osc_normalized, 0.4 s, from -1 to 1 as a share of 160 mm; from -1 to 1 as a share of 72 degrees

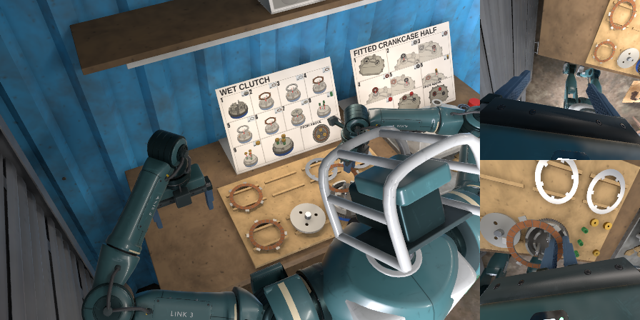R 438 -206 142, 6 -8 -100, 41 -90 10, 12. L 336 319 338, 0 -1 -100, 0 -100 1, 110. Base. Camera -271 389 1126, 65 -23 -73, -39 -92 -6

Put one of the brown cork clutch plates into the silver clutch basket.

[-0.104, -0.097, -0.112, -0.016, -0.003, 0.058, 1.00, 0.000, 0.000, 0.000, 0.000, 0.000, 0.000, -1.00, 0.000, 0.000, 0.000]
